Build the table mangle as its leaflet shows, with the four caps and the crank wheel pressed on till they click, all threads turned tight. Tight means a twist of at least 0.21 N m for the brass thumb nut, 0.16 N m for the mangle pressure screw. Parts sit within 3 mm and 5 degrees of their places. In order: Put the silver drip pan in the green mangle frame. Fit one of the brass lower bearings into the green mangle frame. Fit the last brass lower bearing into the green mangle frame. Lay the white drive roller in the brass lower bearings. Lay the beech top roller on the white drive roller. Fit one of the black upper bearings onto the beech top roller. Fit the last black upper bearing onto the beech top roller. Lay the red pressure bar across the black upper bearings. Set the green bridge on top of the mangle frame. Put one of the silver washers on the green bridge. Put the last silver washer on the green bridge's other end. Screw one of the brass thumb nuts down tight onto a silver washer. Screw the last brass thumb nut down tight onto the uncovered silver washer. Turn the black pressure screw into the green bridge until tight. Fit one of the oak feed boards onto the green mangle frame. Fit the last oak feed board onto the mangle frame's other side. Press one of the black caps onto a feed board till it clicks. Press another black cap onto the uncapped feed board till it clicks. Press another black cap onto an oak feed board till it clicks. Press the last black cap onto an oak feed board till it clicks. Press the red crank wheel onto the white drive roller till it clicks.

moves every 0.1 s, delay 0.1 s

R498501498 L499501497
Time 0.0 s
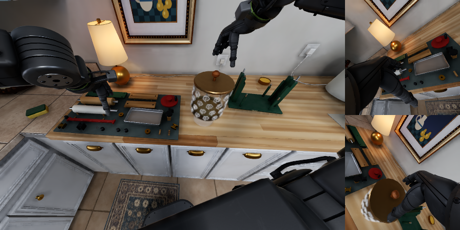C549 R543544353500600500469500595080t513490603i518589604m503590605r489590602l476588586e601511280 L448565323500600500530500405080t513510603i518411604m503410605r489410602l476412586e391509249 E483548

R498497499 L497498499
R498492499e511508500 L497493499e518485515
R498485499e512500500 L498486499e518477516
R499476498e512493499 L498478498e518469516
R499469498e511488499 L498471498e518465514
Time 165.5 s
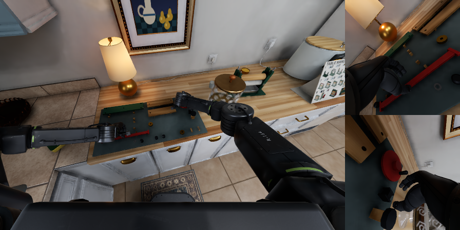C552 R533650385550587498505500600038t513514605i520565606m505565605r492534556l482533550e556583309 L430652334500600500524500403029t513482605i520439606m505440605r492466556l482467550e385566276 E500552

R503520500500501499500 L499520499
R503519500 L499518498500501500500
R502513499 L500513498
hold
hold
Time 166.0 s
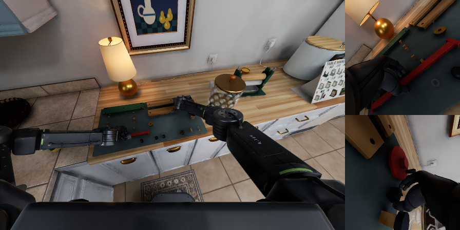C552 R534658386550586497506500600038t513514605i520565606m505565605r492534556l482533550e549588306 L429660334500600500523500403029t513482605i520439606m505440605r492466556l482467550e386569277 E500552

hold
hold
Rt500505500i500495500m500495500 Lt500494500i500506500m500505500
hold
Rt500505500i500494500m500495500 Lt500494500i500506500m500506500
Rt500505500i500494500m500495500 Lt500495500i500507500m500506500
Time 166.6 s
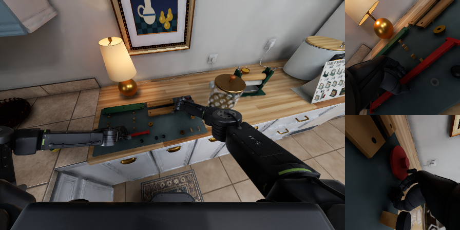C552 R534659386551586497505500600031t513517605i520561606m505561605r492534556l482533550e549588306 L429661334501600500523500403022t513478605i520443606m505443606r492466556l482467550e387570277 E500552

Rt500504500i500494500m500495500 Lt500495500i500506500m500506500
Rt500505500i500494500m500495500 Lt500495500i500507500m500506500
Rt500500499i500499500 Li500501499m500500499
Rt500508498i500496499m500497499r500500499l500500499 Lt500493498i499505498m500504498r500500499l500500499
Rt501515496i499493497m500495497r500500498l501500498 Lt501486495i499508497m500506497r500500497l500500498
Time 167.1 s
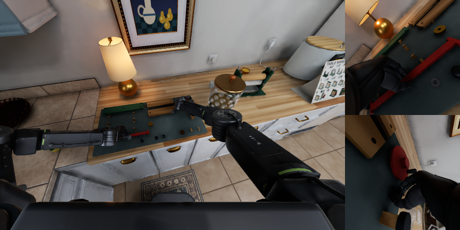C552 R534659386551586497505500600024t513520605i520556606m505556606r492534556l482533550e549588306 L429661334500600500523500403012t513474605i520449606m505449606r492466556l482467550e387570277 E500552

Rt502520495i499491497m500493497r500500497 Lt502482493i498511496m500509496
R501498498i499491497l501500498 L501498499l501500498
R501493498m499492497r500500498l501500498 L501495499i498511496m499510496r500500498l501500498
R500483498500499501500r500500498e514486507 L501489499r500500498
R498473498500497501500r500500498l500500498e522480509 L501482499m499509496r500500498l500500498
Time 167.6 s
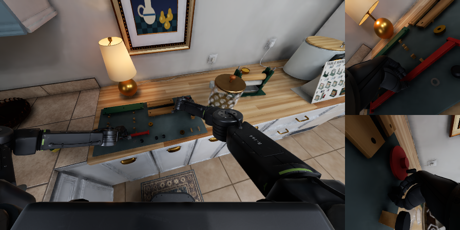C552 R534658386551586497505500600021t513522605i520556605m506556605r492534553l483533548e550587306 L429660333501600500523500403010t513472605i520449606m506449605r492466553l483467548e387569276 E500552

R494465496500492500500e528476510 L502474499
R487463493500485500500r500500498l500500498e532476508 L504465498501502501500t502482493r500500498l500500498
R482463491500480500500e532475506 L506458496500504501500
R480463489500477500500r500500498l500501498 L508453494500506500500
R479463489500476500500 L509450494500507500500r500499498l500499499e490477485
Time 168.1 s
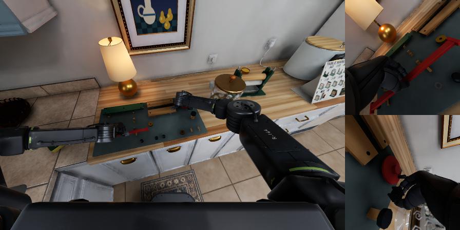C552 R530645384550586505491500600021t513521605i520555605m505556605r492533550l483533545e562579310 L430649333500600500521500402010t513472605i520450606m505450605r492466550l482467545e383564273 E500552

R479463489499476500500 L511448494500507500500e491476486
R479463490499476500500r499501499l500501499 L511448494500507500500
R479463490499476501500 L511448493500507500500
R478463490500476501500 L511448493500507500500r499499499l500499499
R478463490500476501500 L510448493500507500500
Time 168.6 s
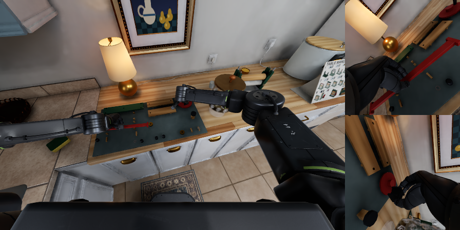C552 R521629381546586521458500591021t513521605i520555605m505556605r492534548l482534543e572570311 L434628331500600500511500401010t513472604i520450606m505450605r492466548l482466544e379556266 E500552

R479463490500476500500i498490497r500501499l500501500 L511448493499507500500
R479463490500476500500 L510448493499508500500
R479463491500476500500e508475500 L511448493500508500500
R479463491500476501500e505474501 L511448494500508500500
R479463491500476501500 L511448494500507501500
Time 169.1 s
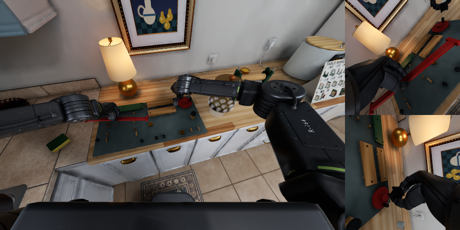C552 R511614378536586536429500571021t513521605i520556605m505556605r492535547l482535543e577561311 L438606329500600500501500400010t513472604i520450606m505450605r491465547l482465543e377551260 E500552

R480463491500476501500 L510448494500507501500e501483499
R480463491500476500500 L510450493500507500500e502481499
R480463491500476500500 L510453494500506500500
R480464491500476501500 L509460495500505500500
R480465491500477501500 L507469496500504500500
